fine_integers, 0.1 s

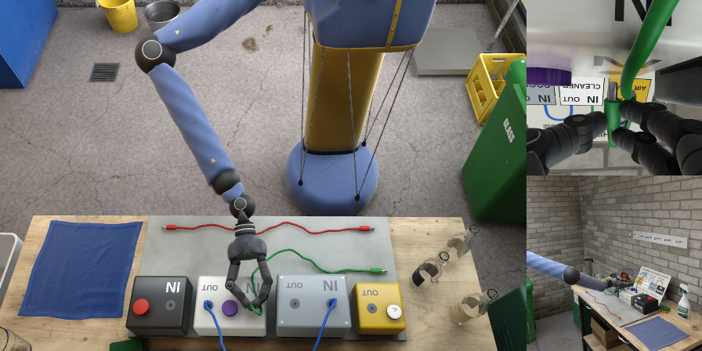R 1013 -433 167, 97 10 -23, -10 99 3, 6, tips 0 -18 175, 15 13 178, -15 8 177. Base. Camera 1317 -385 1283, -53 -1 -85, 2 100 -2
101337,-43258,16655,-657,18057,967,592,0,-1799,17512,1517,1315,17772,-1517,771,17723,0,0,0

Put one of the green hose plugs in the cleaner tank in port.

100769,-43365,16241,-521,16418,1133,0,0,1202,15941,1517,-1276,16479,-1517,-1597,16434,-6,-9,-1
